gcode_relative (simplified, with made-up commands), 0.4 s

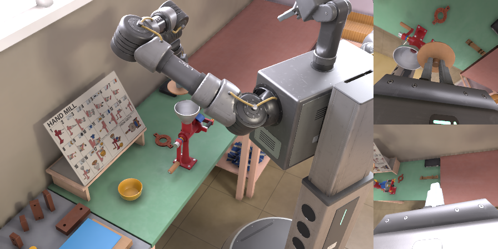R 511 -273 1112, 61 45 -65, 60 -80 0, 0. L 472 234 1004, -9 -16 -98, 72 -69 5, 17. Base. Camera -634 892 1908, 64 -40 -65, -53 -85 0

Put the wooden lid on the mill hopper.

T1 G91 G1 X0.0 Y0.0 Z0.0 A0.0 B0.0 C0.0 S0.5
T2 G91 G1 X-65.0 Y17.8 Z7.3 A1.1 B1.6 C-8.8 S6.4
